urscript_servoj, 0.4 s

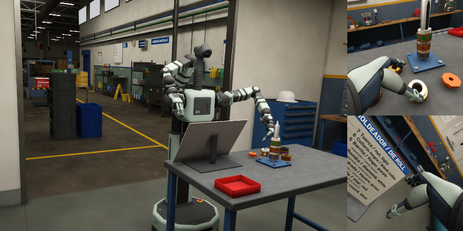R joints 161 -16 -66 129 -59 -17 -21, 384 -349 296, 0 0 -100, 100 0 0, 81, tips 13 -10 103, 18 89 104, 3 90 105, -11 90 102. L joints 165 74 -20 114 -1 -6 -39, 459 332 89, 12 -63 -77, -99 -17 -1, 81, tips 13 11 103, 20 -89 104, 5 -90 105, -8 -34 55. Torso joints 679. Base. Camera 1774 -1180 546, -85 50 -16, 49 87 5
servoj([2.8061, -0.2781, -1.1524, 2.2508, -1.0335, -0.2957, -0.3613]) # right
rq_move(0) # right
set_thumb([0.013, -0.010, 0.103]) # right
set_index([0.018, 0.089, 0.104]) # right
set_middle([0.003, 0.090, 0.105]) # right
set_ring([-0.011, 0.090, 0.102]) # right
servoj([2.8772, 1.2834, -0.3404, 1.9942, -0.0170, -0.1019, -0.6833]) # left
rq_move(0) # left
set_thumb([0.013, 0.011, 0.103]) # left
set_index([0.020, -0.089, 0.104]) # left
set_middle([0.005, -0.090, 0.105]) # left
set_ring([-0.008, -0.034, 0.055]) # left
set_torso([0.679])
set_base([0.000, 0.000, 0.0000])

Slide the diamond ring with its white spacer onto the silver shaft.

servoj([2.8078, -0.2797, -1.1533, 2.2513, -1.0338, -0.2975, -0.3607]) # right
servoj([2.6918, 1.2616, -0.3107, 1.9776, -0.1579, -0.0827, -0.7165]) # left
set_base([0.000, 0.000, 0.0001])
